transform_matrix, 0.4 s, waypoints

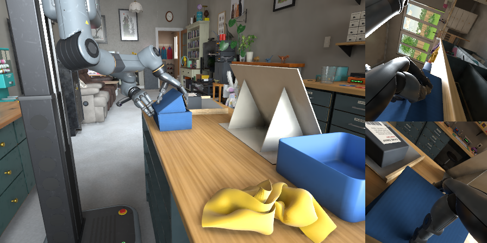R 406 -41 899, -7 0 -100, 100 -2 -7, 96, tips 17 -13 122, 29 107 123, 6 107 125, -18 107 121. L 307 -52 854, 54 -46 -71, 9 86 -50, 0, tips 16 -45 122, 24 -51 125, 6 -47 123, -14 -43 57. Base. Camera 194 -1040 1096, 25 93 -27, 97 -26 -1
right matrix: 0.019 0.997 -0.071 0.406 1.000 -0.018 0.004 -0.041 0.002 -0.071 -0.997 0.899; gripper: 0.096; thumb: 0.017 -0.013 0.122; index: 0.029 0.107 0.123; middle: 0.006 0.107 0.125; ring: -0.018 0.107 0.121
left matrix: -0.839 0.085 0.537 0.307 -0.207 0.864 -0.460 -0.052 -0.503 -0.497 -0.707 0.854; gripper: 0.000; thumb: 0.016 -0.045 0.122; index: 0.024 -0.051 0.125; middle: 0.006 -0.047 0.123; ring: -0.014 -0.043 0.057
base: 0.000 0.000 0.000

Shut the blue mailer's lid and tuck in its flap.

right matrix: 0.018 0.999 -0.030 0.406 1.000 -0.018 0.001 -0.041 0.000 -0.030 -1.000 0.895; index: 0.029 0.105 0.124; middle: 0.006 0.105 0.125
left matrix: -0.829 0.095 0.551 0.309 -0.204 0.866 -0.456 -0.052 -0.521 -0.491 -0.699 0.853; thumb: 0.022 -0.076 0.104; index: 0.022 -0.031 0.115; middle: 0.006 -0.034 0.114; ring: -0.013 -0.042 0.057
